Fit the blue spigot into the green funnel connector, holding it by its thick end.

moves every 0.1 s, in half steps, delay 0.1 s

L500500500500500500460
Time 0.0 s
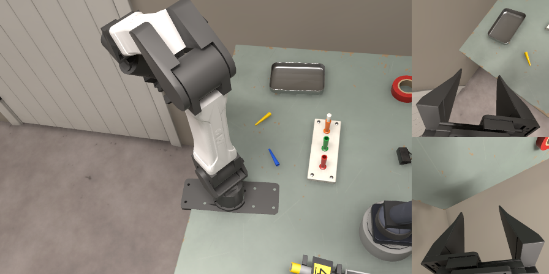C556 R636674386506574567410476535075 L476678413552576539522533408075

L500500500500500500460
L500500500500500500463
hold
hold
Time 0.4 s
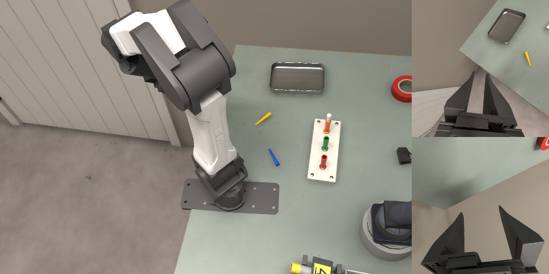C556 R636674386506574567410476535075 L476678413552576539522533408024

hold
L504500489499508509500
L509500477499518518500
L513498466499526530500
L518496453500534539500
L521492443502540545500
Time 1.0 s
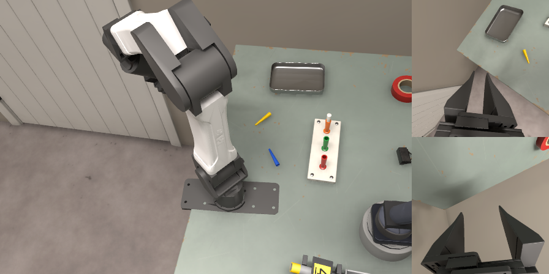C556 R636674386506574567410476535075 L478678411550579535513534407024

L522492434502542549500
L524498426500542548500
L527504421498542547500
L531510414495540548500
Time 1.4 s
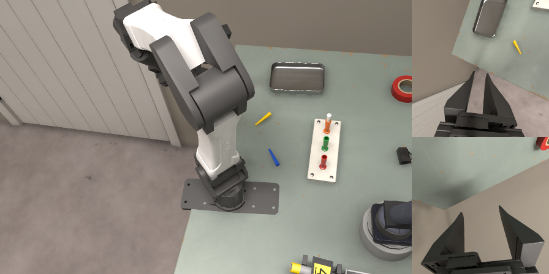C556 R636674386506574567410476535075 L481676404538587532488538408024

L535518407494538547500
L534520404494538547500
L531520402494536547500
L527522405493532549500
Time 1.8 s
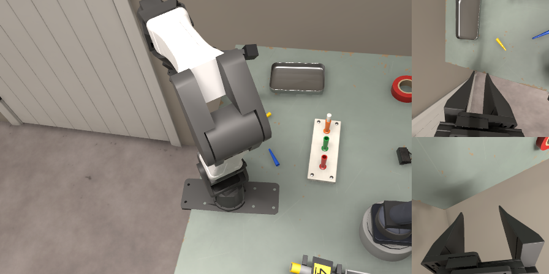C556 R636674386506574567410476535075 L488676394526593527465535413024

L523524407493530549500
L524528410494528550500
L522532414494522550500
L519534419496518551500
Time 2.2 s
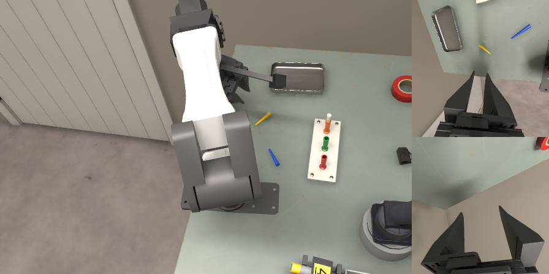C556 R636674386506574567410476535075 L493677384514595526444529423024

L515536426499516550500
L511536433501514551500
L508536438503512550500
L509538445506514550500
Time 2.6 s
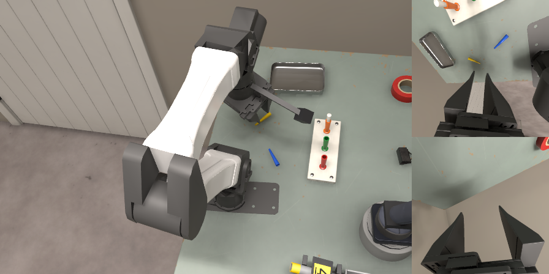C556 R636674386506574567410476535075 L501681373499596527423517438024

L508540449507516548500
L507542456510518547500
L503546463509520549500
L500546472510524547500
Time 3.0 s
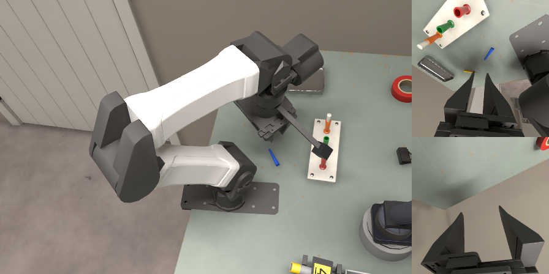C556 R636674386506574567410476535075 L505686364486594530411502454024

L498546480510524543500
L494542487509524540500
L494536494509522533500
L495528501508516523500
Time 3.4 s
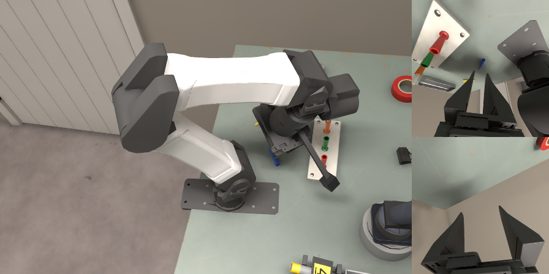C556 R636674386506574567410476535075 L506691360473590534407485466024

L495522504507512516500
hold
L497510505
hold
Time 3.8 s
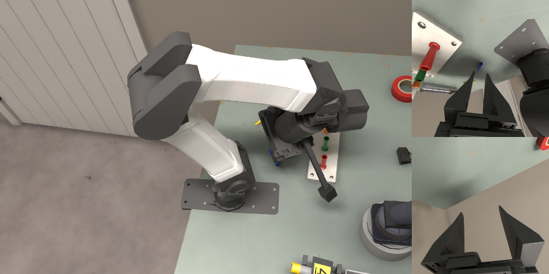C556 R636674386506574567410476535075 L505694360468587537407478472024

L497506505503500502500
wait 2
L500516507498502496500
L500526507492504491500
L499538509492504491500
L499544506491504492500
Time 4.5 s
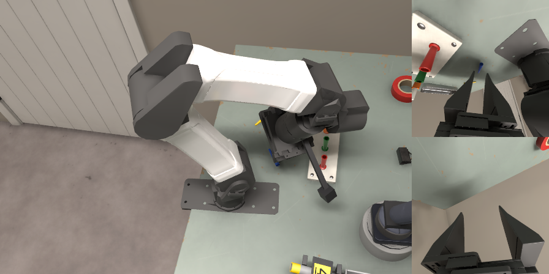C556 R636674386506574567410476535075 L505695361468588536407478471024

L503544499491504495500
L502544497
L500534496494502499500
L497522494495502501500
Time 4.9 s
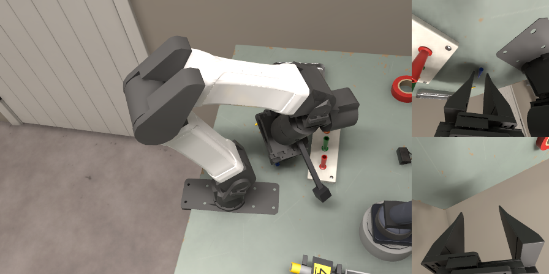C556 R636674386506574567410476535075 L504700361470589534406479472024

hold
L497514494496500502476
hold
hold
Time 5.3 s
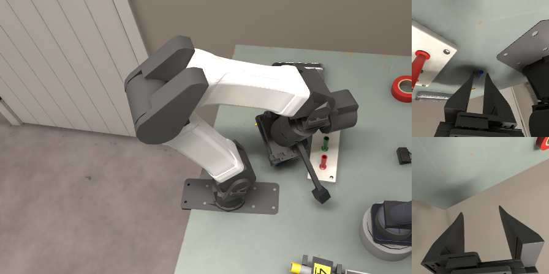C556 R636674386506574567410476535075 L504701361470589534406479472010

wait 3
L492480491
L492452491
L494432490497500501500
L501420494499500497500
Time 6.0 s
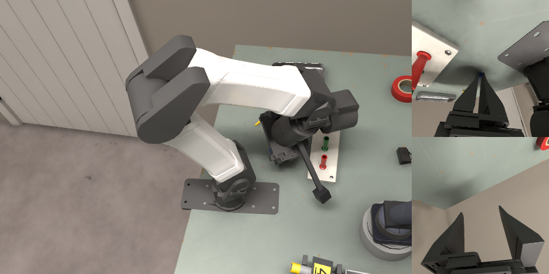C556 R636674386506574567410476535075 L503700361469589534406477473007

L503434495
L493458492
hold
hold
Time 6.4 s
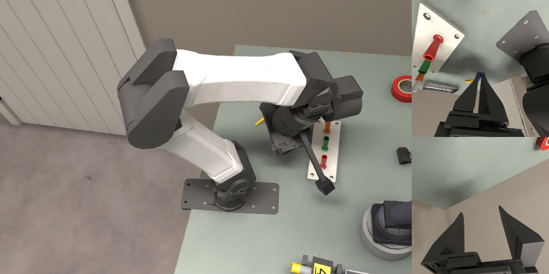C556 R636674386506574567410476535075 L504691361471589534406480473007

L506482485482496492500
L518472480466492478500
L537456480448484463500
L555440481435480449500
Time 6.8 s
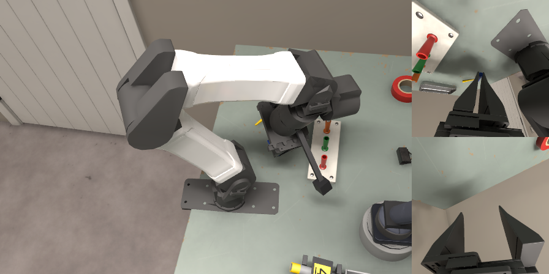C556 R636674386506574567410476535075 L503691360470590530407478472007

L572428486426476436500
L587420493422472427500
L593420498419470424500
L597424503419468421500
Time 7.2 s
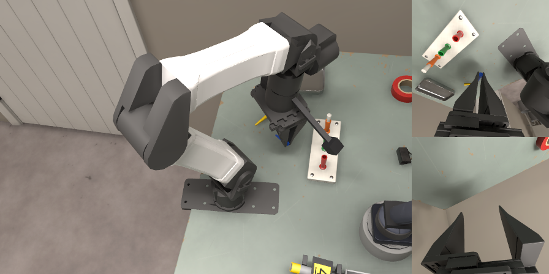C556 R636674386506574567410476535075 L511682362493600497411492456007

L595430507419466421500
L592434512421464420500
L585442517426462420500
L576452521431460423500
